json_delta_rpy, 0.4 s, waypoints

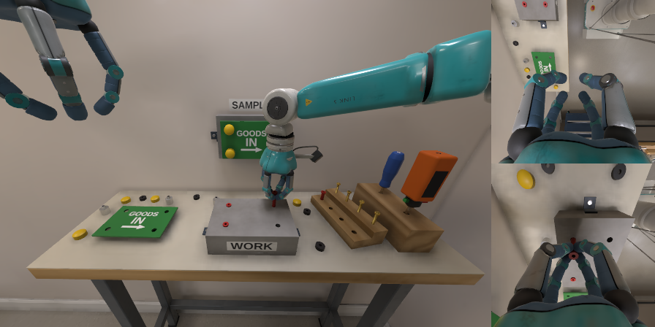R 516 -75 98, 0 1 -100, -70 72 1, 4, tips 0 -9 123, 10 0 122, 0 9 123, -8 0 123. L 359 189 329, 0 -1 -100, -71 -70 0, 30, tips 0 22 123, 22 0 123, 0 -22 123, -22 0 123. Base. Head 0 25. Camera 168 0 348, 91 0 -42, 0 -100 0

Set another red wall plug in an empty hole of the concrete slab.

{"right": {"position": {"x": 0.9, "y": 0.1, "z": -18.0}, "rotation": {"roll": 0.3, "pitch": 0.1, "yaw": -1.5}, "grip": 0.00, "thumb": {"thumb_x": 0.0, "thumb_y": 8.0, "thumb_z": -4.9}, "index": {"index_x": -11.0, "index_y": -2.0, "index_z": -6.0}, "middle": {"middle_x": 1.0, "middle_y": -12.9, "middle_z": -7.3}, "ring": {"ring_x": 11.0, "ring_y": -2.0, "ring_z": -6.0}}, "left": {"position": {"x": -0.1, "y": 0.1, "z": 0.0}, "grip": 0.23, "thumb": {"thumb_x": 0.0, "thumb_y": 0.1, "thumb_z": 0.0}, "index": {"index_x": 0.3, "index_y": 0.0, "index_z": 0.1}, "middle": {"middle_x": 0.0, "middle_y": 0.3, "middle_z": 0.1}, "ring": {"ring_x": -0.3, "ring_y": 0.0, "ring_z": 0.1}}, "head": {"pan": -0.1, "tilt": 0.0}}
